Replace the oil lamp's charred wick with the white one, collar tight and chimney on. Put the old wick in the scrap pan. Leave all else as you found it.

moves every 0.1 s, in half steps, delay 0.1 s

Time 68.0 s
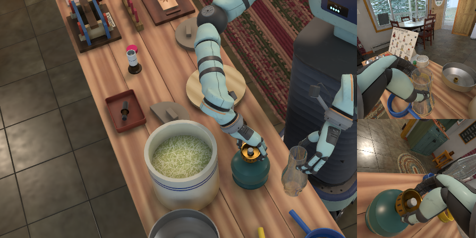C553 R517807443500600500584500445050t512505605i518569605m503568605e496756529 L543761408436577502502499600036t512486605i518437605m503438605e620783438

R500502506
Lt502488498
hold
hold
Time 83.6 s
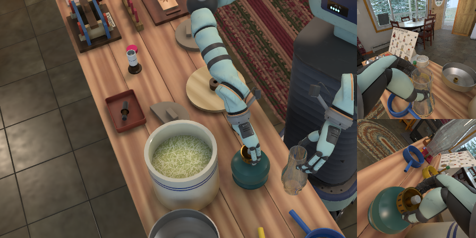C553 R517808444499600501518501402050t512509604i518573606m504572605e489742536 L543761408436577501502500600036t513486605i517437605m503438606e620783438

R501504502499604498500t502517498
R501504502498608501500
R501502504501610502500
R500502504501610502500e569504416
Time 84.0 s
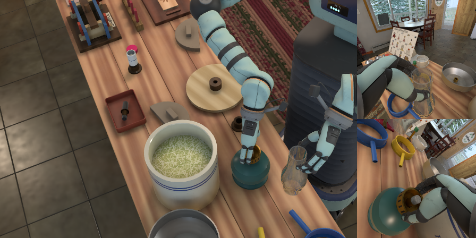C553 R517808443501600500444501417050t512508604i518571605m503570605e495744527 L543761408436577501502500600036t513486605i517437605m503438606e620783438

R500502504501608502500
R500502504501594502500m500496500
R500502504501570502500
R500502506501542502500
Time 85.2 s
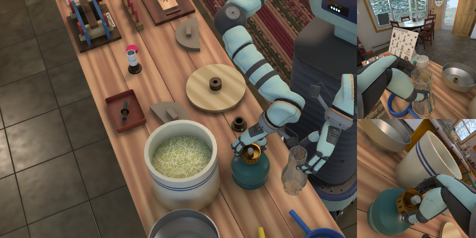C553 R517808443500600500401500488053t511506604i517572605m503571605e508743514 L543761408436577502502499600036t513486605i517437605m503438606e620783438

R500496506500486500500t500499500i500502500m500503500
R500496506500466500500t500497500i500503500m500504500
R500498506500440500500t501494500i500506500m500506500
R500500506500412500500t501494500i500505500
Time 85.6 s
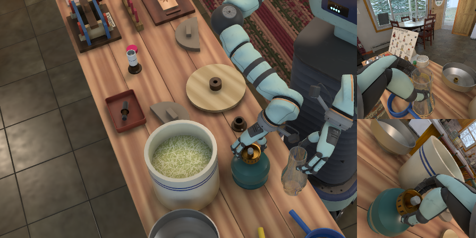C553 R517808443500600500405500469058t511503604i517574605m503575605e503744518 L543761408436577502502499600036t513486605i517437605m503438606e620783438

R500500506499396498500t501497500e456516548
R500500504499392498500t501500500
R501498504500392500500
R502500506500392500500
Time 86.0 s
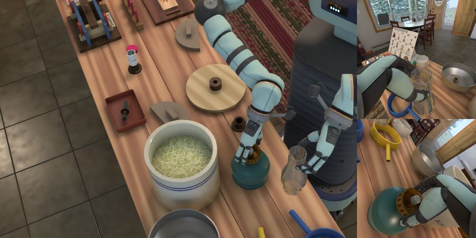C553 R517808443500600501454501411066t512500604i517579605m503578605e492745532 L543761408436577502502499600036t513486605i517437605m503438606e620783438

R500500506499396498500
R498498505499402498500
R496496501499404498500
R498496501499398498500
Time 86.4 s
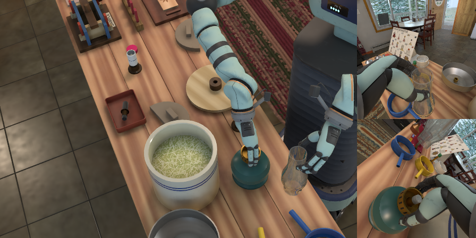C553 R517809444498600501529502404066t512500604i517579605m503578605e489747536 L543761408436577502502499600036t513486605i517437605m503438606e620783438

R504498505499402496500
R507498506499424496500
R505498507499450498500
R503498507498476501500
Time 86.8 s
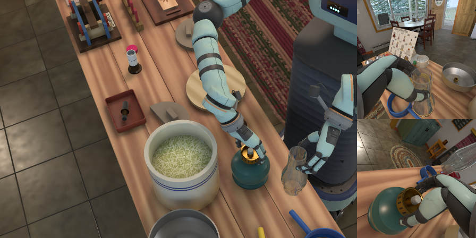C553 R517808443500600500580500441066t512500604i517579605m503578605e495754530 L543761408436577502502499600036t513486605i517437605m503438606e620783438

hold
R500496506500500500500
hold
hold
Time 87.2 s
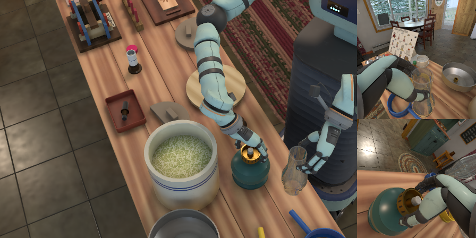C553 R517808444500600500584500446066t512500604i517579605m503578605e496755529 L543761408436577501502499600036t513486605i517437605m503438606e620783438

R501500504500504500500t500505500i500495500m500496500
Rt500506500i500494500m500495500
Rt500506500
R500498506498502501500t500505500i500494500m500495500
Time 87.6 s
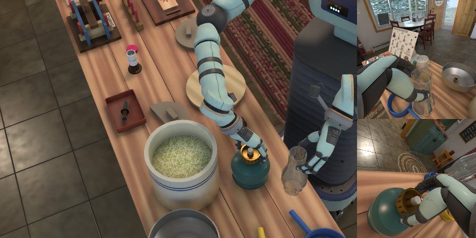C553 R517808443500600500583500445057t513504604i517574605m503575605e496755529 L543761408436577502502499600036t513486605i517437605m503438606e620783438

Rt500505500i500494500m500495500
R502498506500506500500t500501500i500499500m500495500
R501498504501532502500t500505500i500496500m500499500
R500498504501560502500t501517499i500489500m500496499
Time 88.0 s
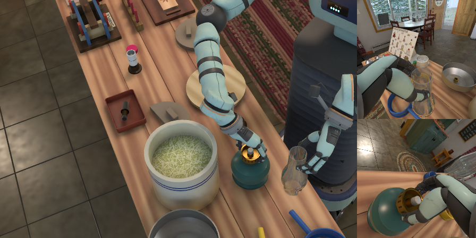C553 R517808443500600500580500440053t512506604i518572605m503571605e494754531 L543761408436577502502499600036t513486605i517437605m503438606e620783438

R498500505500580500500t502529495i500482498m500493498e486466509
R500502504498590501500t503532493i499480497m501491498
R502504506500592500500t503532493i499479497m501490498
R502506506500592500500e512492476
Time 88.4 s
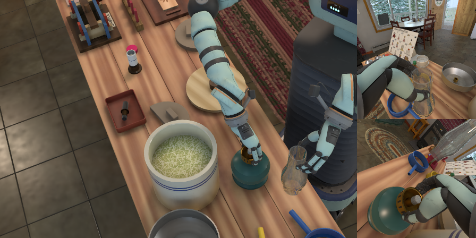C553 R517809443499600501530501405049t512509604i518571605m503570605e489742535 L543761408436577501502500600036t513486605i517437605m503438606e620783438

R501506504500594500500i499478496m500489498
R501506504500602500500t505531493
R501504502498602501500
R501504502499590503500
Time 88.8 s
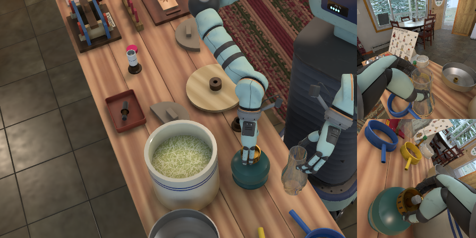C553 R517809443501600501458501409049t511508604i518570605m503570605e493744530 L543761408436577501502500600036t513486605i517437605m503438606e620783438

R501504504501576502500
R501504504500566500500
R501504504500558500500
R501504504501556502500
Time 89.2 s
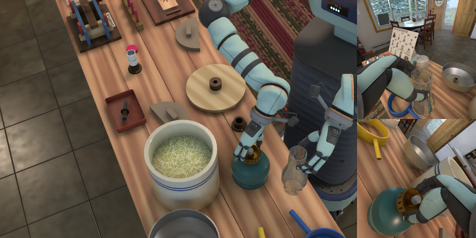C553 R517809443501600500417500445049t511508604i518570605m503569605e500744521 L543761408436577501502499600036t513486605i517437605m503438606e620783438

R501504504503556501500
R501504504502554499500t507533493i499480497m501491499
R501502504500546500500
R500502506501526502500t511533493
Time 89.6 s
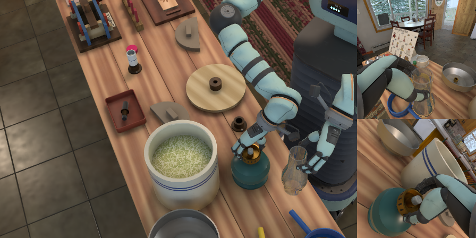C553 R517809443500600500402500482049t507508604i518569605m504570605e507743514 L543761408436577501502499600036t513486605i517437605m503438606e620783438

Rt514533493i498481497
hold
Rt516533493m499489498
Rt510520498i498488499m499493499
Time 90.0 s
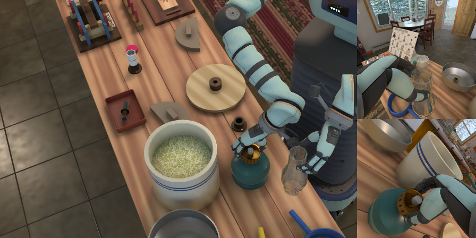C553 R517809443500600500401499487049t506508604i519569605m504570605e508743513 L543761408436577501502499600036t513486605i517437605m503438606e620783438

R500500506502500499500t501504500i500498500m500499500
Rt499499500i500501500m500501500
R500498506t499499500i500501500m500502500
R500496506500490500500t500499500i500502500m500502500
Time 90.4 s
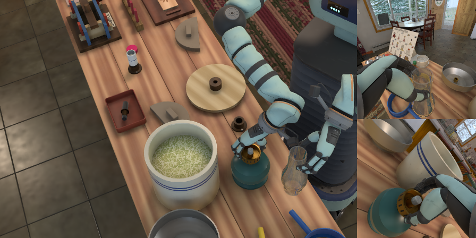C553 R517809443500600500401500487052t505506604i519571605m504571605e508743514 L543761408436577502502499600036t513486605i517437605m503438606e620783438

R500496506500458500500t500498500i500503500m500503500
R500498506500428500500t503493500i499507500m500507500
R500500506499408498500t506492500i499507500m500507500
R500500506499396498500t506495500i499504500m500504500e457516550
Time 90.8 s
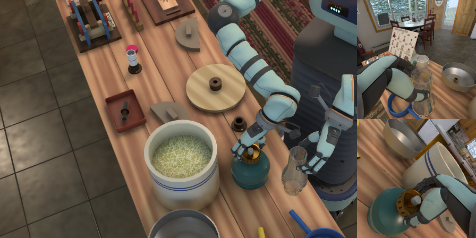C553 R517809443500600500413500450062t507502604i519576605m504576606e499745523 L543761408436577502502499600036t513486605i517437605m503438606e620783438

R500498506500392500500t504499501
R502498506500396500500t502501501
R500498504499408498500t501502500
R499498503497430499500
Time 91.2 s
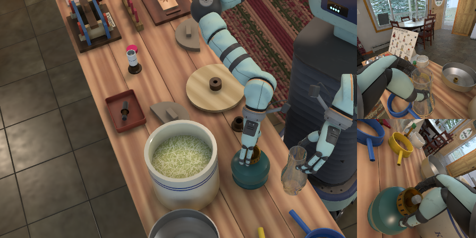C553 R517809444499600501474501403067t512499605i518578605m504579605e490745535 L543761408436577502502499600036t513486605i517437605m503438606e620783438

R500498504497466499500
Rm499500500
hold
hold
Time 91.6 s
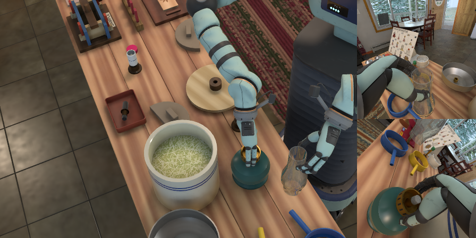C553 R517808443500600500497500400066t512500604i518578605m504579605e489746536 L543761408436577502502499600036t513486605i517437605m503438606e620783438

R501500504500500500500
Rt501503500i499498500m500499500
R500498506500502500500t501506500i499495500m500495500
R502498506500504500500t500506500
Rt500506500i500495500m500495500
